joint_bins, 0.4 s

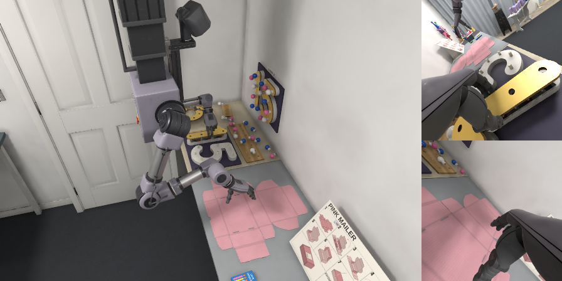R joints -33 8 138 0 -68 0, 295 -303 964, 1 -11 -99, 100 8 0, 96, tips 15 -12 123, 26 105 124, 5 106 125, -16 106 122, -40 102 103. L joints -3 31 97 69 -93 -89, 350 344 870, 0 0 -100, 8 100 0, 46, tips 15 -15 124, 23 -77 125, 5 -77 126, -12 -43 56, -28 -40 51. Torso joints 583. Base. Camera -111 -1155 2082, 23 74 -63, 95 -31 -2

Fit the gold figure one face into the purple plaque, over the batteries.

128 128 128 128 128 128 255 128 128 128 128 128 128 128 128 128 128 128 128 128 128 128 128 127 128 125 129 127 84 128 128 128 128 128 128 128 128 128 128 128 128 128 128 128 128 128 128 128
